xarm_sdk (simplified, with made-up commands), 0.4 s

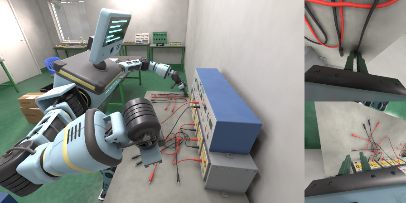R 475 -429 1066, 3 34 -94, -38 88 30, 28. L 669 503 816, 53 -1 -85, -1 100 -1, 11. Base. Camera 529 -728 1444, -13 85 -51, 99 14 -3
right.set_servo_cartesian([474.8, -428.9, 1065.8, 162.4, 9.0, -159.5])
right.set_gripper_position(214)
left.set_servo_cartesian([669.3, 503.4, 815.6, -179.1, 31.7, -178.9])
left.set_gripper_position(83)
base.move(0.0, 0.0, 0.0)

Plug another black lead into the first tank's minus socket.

right.set_servo_cartesian([475.1, -428.5, 1066.1, 162.4, 9.0, -159.5])
left.set_servo_cartesian([667.3, 496.5, 843.6, -178.9, 31.7, -178.8])
left.set_gripper_position(0)
